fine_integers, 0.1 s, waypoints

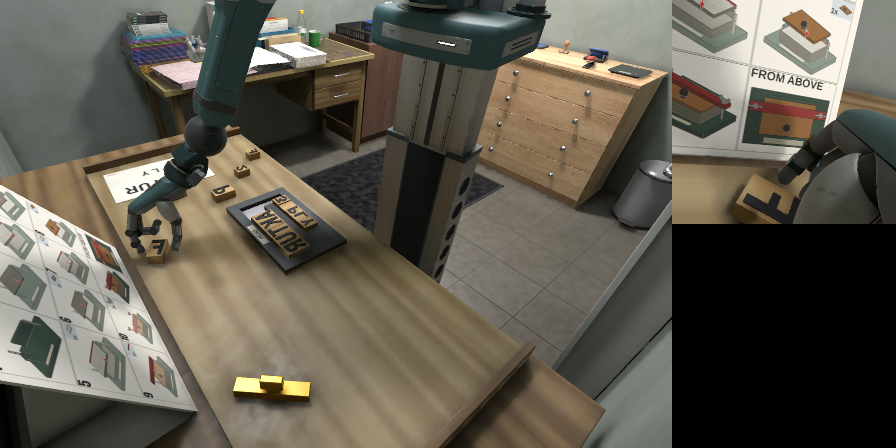R 708 -142 35, 22 27 -94, 77 -64 0, 31, tips 15 15 124, 15 78 125, 6 43 74. Camera 894 470 534, -60 -51 -62, -67 74 4
70791,-14227,3472,-26751,-12467,-4825,3080,1507,1498,12392,1493,7815,12544,571,4339,7437

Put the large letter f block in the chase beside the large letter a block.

70872,-14125,3053,-26714,-12566,-4794,2663,1518,1801,12393,1490,7420,12542,619,4342,7407
